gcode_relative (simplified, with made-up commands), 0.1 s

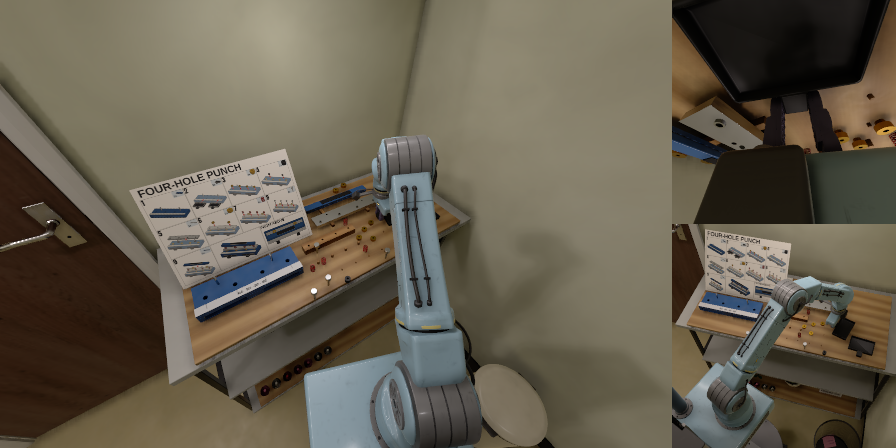R 650 -128 26, 0 0 -100, -100 -7 0, 23. Head -12 45. Camera 20 168 642, 69 -14 -71, -20 -98 0

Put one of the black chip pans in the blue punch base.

G91 G1 X0.0 Y-0.1 Z3.3 A0.0 B0.0 C0.0 S0.0
